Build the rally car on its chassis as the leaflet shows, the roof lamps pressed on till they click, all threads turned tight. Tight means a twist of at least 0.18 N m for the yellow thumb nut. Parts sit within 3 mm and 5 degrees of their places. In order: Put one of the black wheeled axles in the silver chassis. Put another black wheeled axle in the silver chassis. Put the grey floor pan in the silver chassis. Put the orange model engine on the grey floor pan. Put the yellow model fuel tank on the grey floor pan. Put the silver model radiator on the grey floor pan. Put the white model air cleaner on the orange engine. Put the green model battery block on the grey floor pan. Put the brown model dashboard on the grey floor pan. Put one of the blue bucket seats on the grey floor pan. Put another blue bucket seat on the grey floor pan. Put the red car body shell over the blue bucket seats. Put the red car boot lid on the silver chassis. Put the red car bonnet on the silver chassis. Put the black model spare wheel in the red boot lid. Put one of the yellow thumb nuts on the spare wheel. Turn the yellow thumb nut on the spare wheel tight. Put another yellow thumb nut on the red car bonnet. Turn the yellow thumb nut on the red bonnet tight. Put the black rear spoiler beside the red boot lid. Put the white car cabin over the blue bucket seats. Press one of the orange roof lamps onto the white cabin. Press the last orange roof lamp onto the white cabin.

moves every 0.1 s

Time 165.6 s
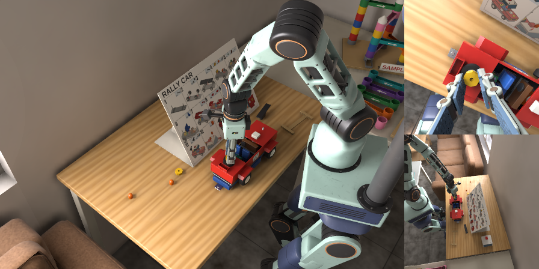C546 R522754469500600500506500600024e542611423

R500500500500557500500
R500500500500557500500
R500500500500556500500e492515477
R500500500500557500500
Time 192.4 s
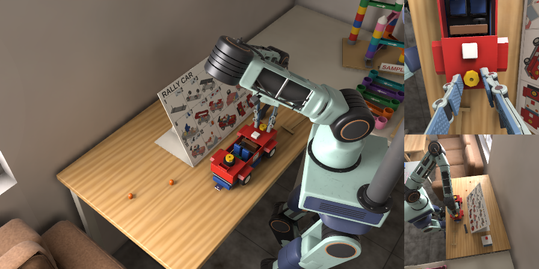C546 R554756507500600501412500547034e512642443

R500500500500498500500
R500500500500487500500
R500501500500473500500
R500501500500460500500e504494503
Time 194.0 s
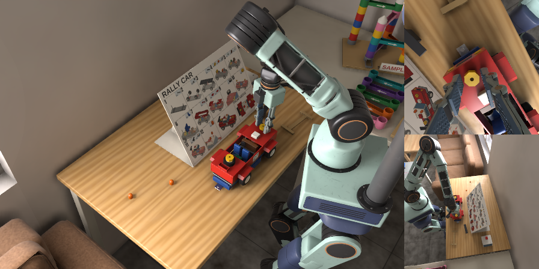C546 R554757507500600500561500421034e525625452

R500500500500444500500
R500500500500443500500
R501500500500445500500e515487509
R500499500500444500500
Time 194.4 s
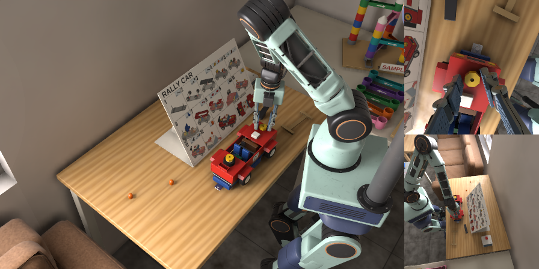C546 R554757507500600500600500494034e531619456

R500500500500444500500
R500500500500444500500e517488511
R500500500500444500500
R500500499500444500500
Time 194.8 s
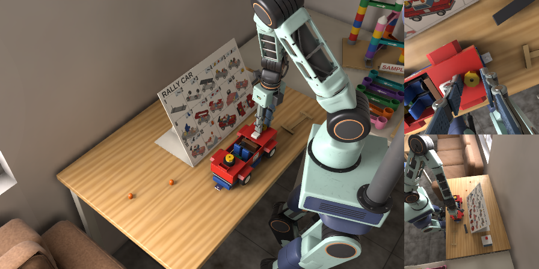C546 R554757507501600500570499571034e539613461

R500500500500444500500e517491511
R500500500500444500500
R500500500500444500500
R501499500500443500500
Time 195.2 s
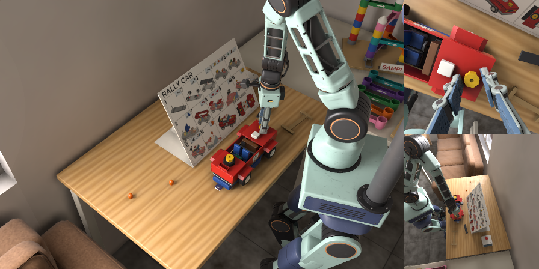C546 R554757506501600500493500600034e547609466

R500499500500444500500e515494509
R499500500500445500500
R500500500500451500500
R501500500500464500500
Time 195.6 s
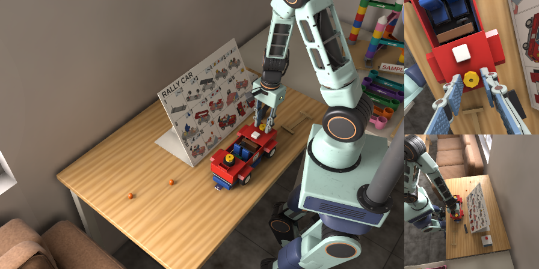C546 R554757506501600500422501563034e554607470

R500500500500478500484
R499500500500490500500
R500500500
hold
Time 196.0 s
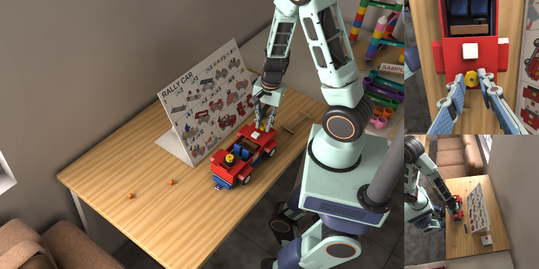C546 R554757506501600500411501546024e556607471

hold
R499500500500500500491
R499500500500504500500
R499500500500521500500
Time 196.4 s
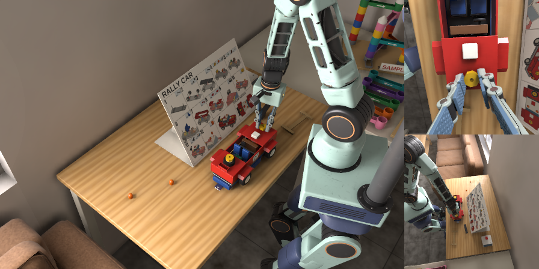C546 R554757506501600500412501548024e556607471

R500500500500540500500
R500500500500551500500
R500500500500556500500
R500500500500556500500e481507488
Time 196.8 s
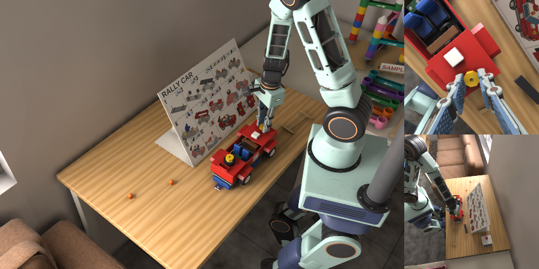C546 R554757506501600500455501589024e551608468

R500500500500556500500
R500500500500557500500
R500500500500556500500e481509487
R499500500500556500500
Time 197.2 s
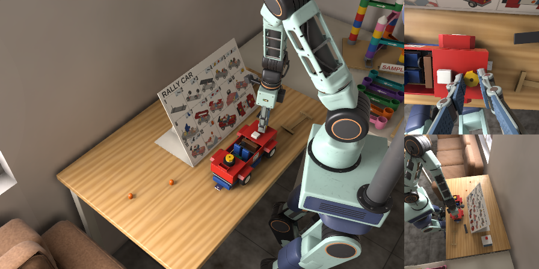C546 R554757507500600500547500588024e543612463

R499500500500556500500
R499500500500556500500e480512488
R499500500500556500500
R499500500500556500500
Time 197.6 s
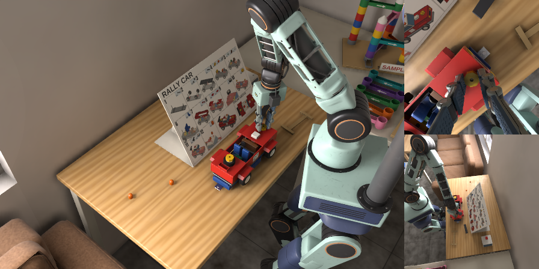C546 R554757507500600500597500523024e534616458

R499500500500556500500e482514488
R499500500500556500500
R499500500500556500500e483515489
R499500500500556500500
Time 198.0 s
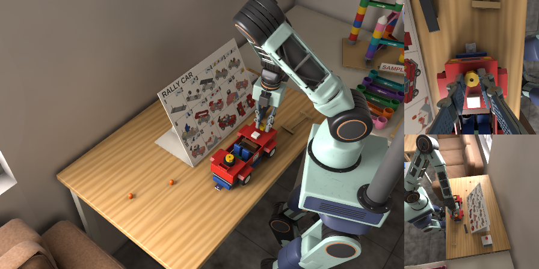C546 R554757507500600501582500442024e527622453

R499500500500556500500e486515490
R499500500500557500500
R499500500500557500500e487515492
R499500500500557500500
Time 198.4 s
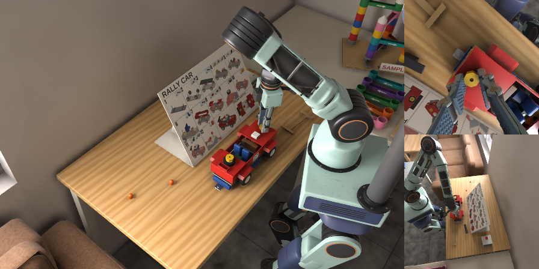C546 R554757507501600501511500401024e521629449

R499500500500557500500e489514493
R499500500500556500500
R499500500500557500500e492513494
R499500501500556500500
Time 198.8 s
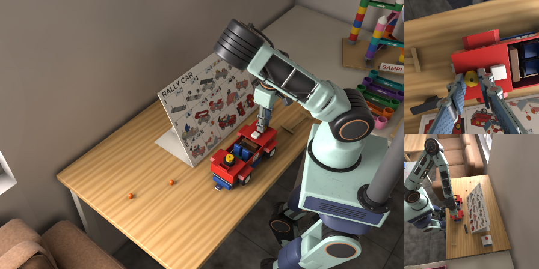C546 R554757507501600500431501427024e516634446

R499500501500555500500e492512495
R499500500500557500500
R499500500500556500500e493512494
R499500500500553500500
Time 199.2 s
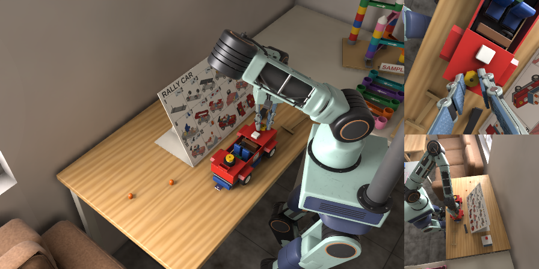C546 R554757507500600500400500503024e513640444

R499500500500547500500
R499500500500529500500
R499500500500509500500
R499500500500502500500
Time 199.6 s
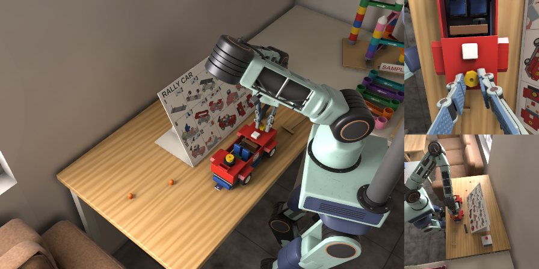C546 R554757507500600500411500546024e512642444

hold
hold
R500500500500499500510
hold
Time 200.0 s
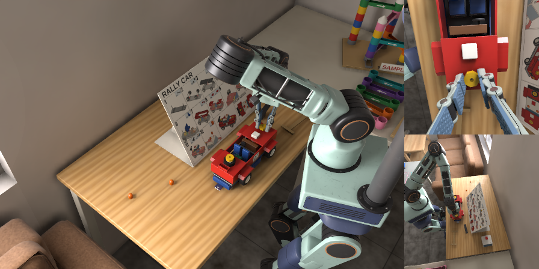C546 R554757507500600500412500547025e512642444

hold
hold
R500500500500498500500e498502499
R500500500500488500500e499501500
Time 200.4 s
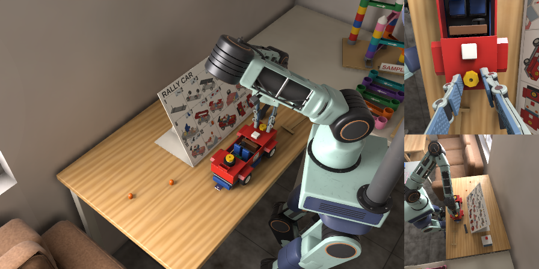C546 R554757507500600500411500546034e512642443

R500500500500474500500
R501500500500460500500
R500500500500449500500e505491503
R500500500500445500500
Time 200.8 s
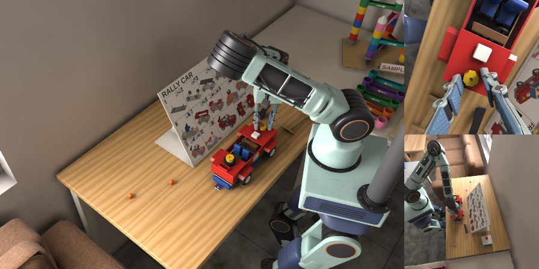C546 R554757507500600500400500491034e514639445

R500500499500444500500
R500500500500444500500e507489504
R500500500500443500500
R500500500500443500500
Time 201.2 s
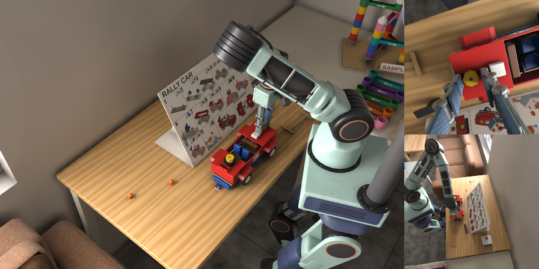C546 R554757507500600500442500419034e517634447

R500500500500445500500e508488506
R500500500500444500500
R500500500500444500500e510488507
R501500500500444500500
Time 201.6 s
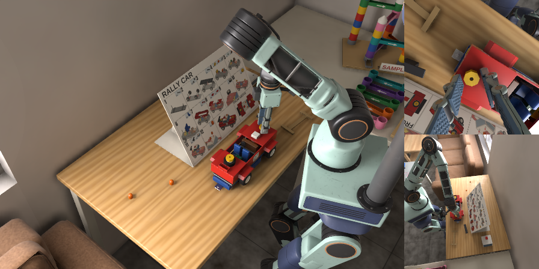C546 R554757507501600500522500402034e521628450

R500500500500444500500
R500500500500444500500e513487508
R500500500500443500500
R500500499500444500500e514487510
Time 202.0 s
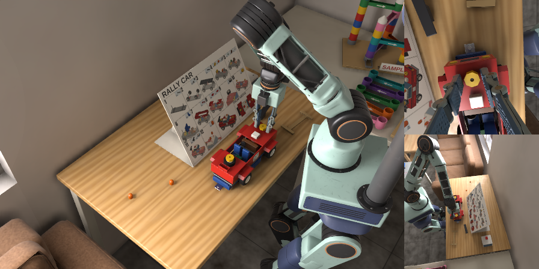C546 R554757507501600500588500453034e528622454

R500500500500444500500
R500500500500443500500
R500500500500444500500e516489511
R501500500500444500500
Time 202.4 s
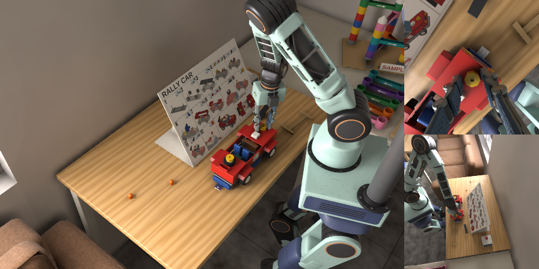C546 R554757507500600500594500534034e535616458

R500500500500443500500
R500500500500444500500
R500500500500444500500e516492510
R500499500500444500500
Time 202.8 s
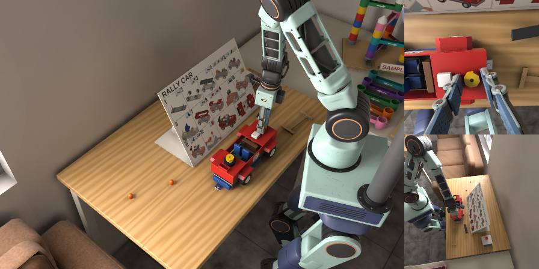C546 R554758507500600500536500593034e543612464

R500499500500443500500
R500500500500443500500
R500500500500445500500
R500500500500446500500e513496509
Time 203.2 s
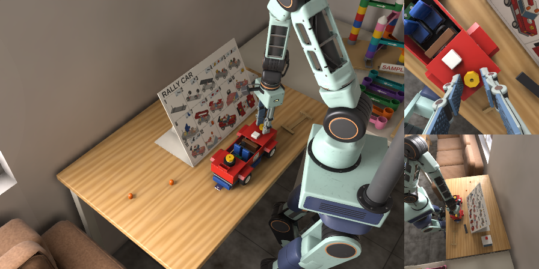C546 R554758507500600500453500588034e551608469

R500500500500451500500
R500500499500464500500
R500500500500478500484
R500500500500490500500
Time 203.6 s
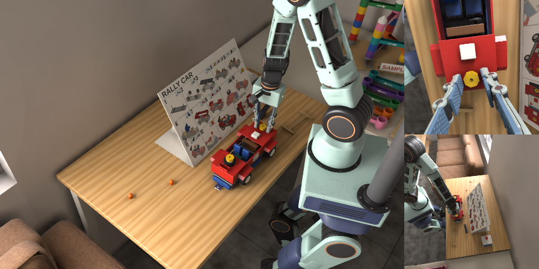C546 R554758506501600500413501550033e555607471

hold
hold
hold
R499500500500500500491
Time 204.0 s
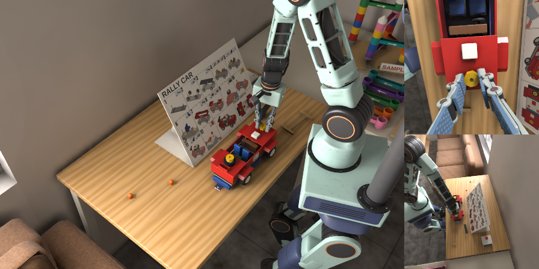C546 R554758506501600500412501547024e555607471

R499500500500504500500
R499500500500521500500
R499500500500540500500
R499500500500551500500
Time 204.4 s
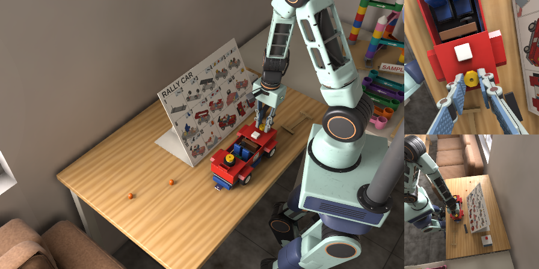C546 R554758507501600500430501572024e553608470

R499500500500555500500
R499500500500556500500
R499500500500557500500e481508487
R499500500500557500500
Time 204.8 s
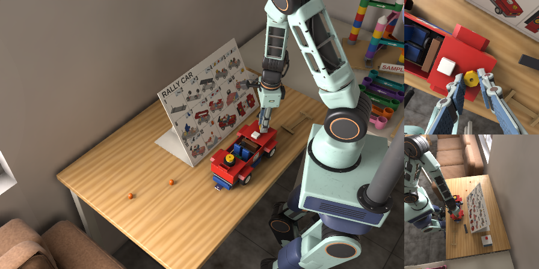C546 R554758507500600500507500600024e547610466

R499500500500556500500
R499500500500557500500e479510487
R499500500500557500500
R499500500500556500500
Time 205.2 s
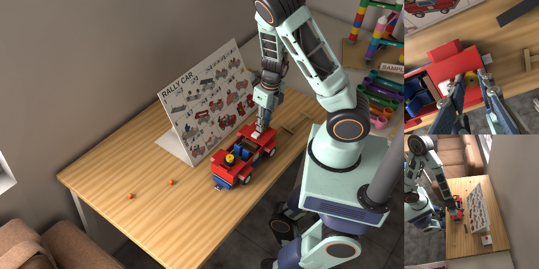C546 R554757507500600500580500560024e538614461

R499500500500555500500e481513487
R499500500500556500500
R499500500500556500500
R499500500500555500500e483514488
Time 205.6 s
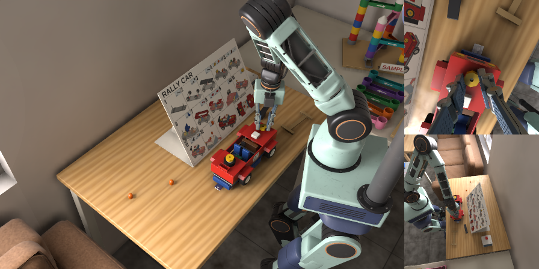C546 R554757507500600500598500479024e531619456

R499500500500556500500
R499500500500556500500e484515490
R499500500500556500500
R499500500500556500500e486515491
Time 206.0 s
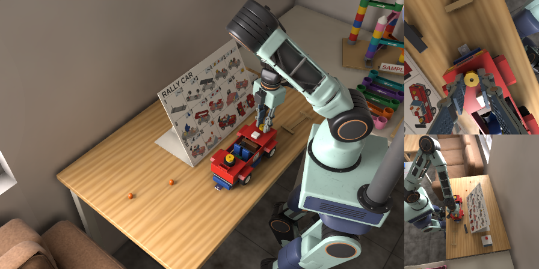C546 R554757507500600500550500413024e524626452

R499500500500557500500
R499500500500557500500e489515492
R499500500500556500500
R499500500500557500500e490514493
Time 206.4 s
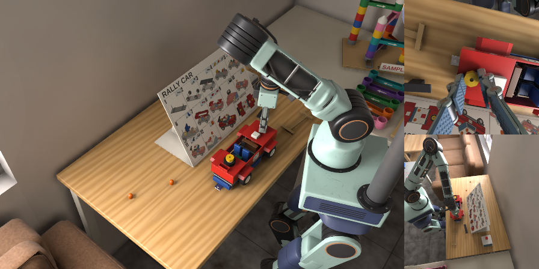C546 R554757507501600500467501406024e519632448

R499500500500556500500
R499500500500556500500e491513494
R499500501500557500500
R499500501500557500500e493512495
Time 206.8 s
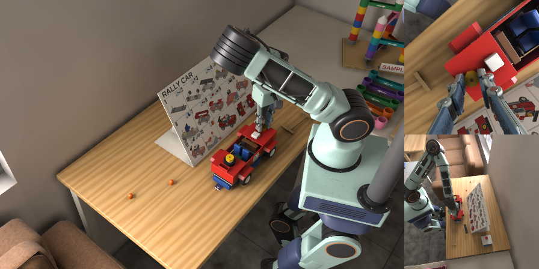C546 R554757507501600500407501463024e515637446

R499500501500555500500
R499500500500553500500e494510495
R499500500500547500500
R499499500500529500500
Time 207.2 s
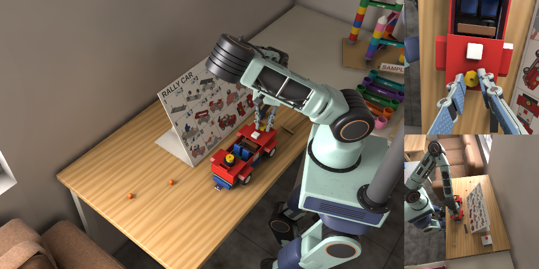C546 R554757507500600500408500539024e512641444

R499499500500510500500
hold
hold
R499499500500500500510
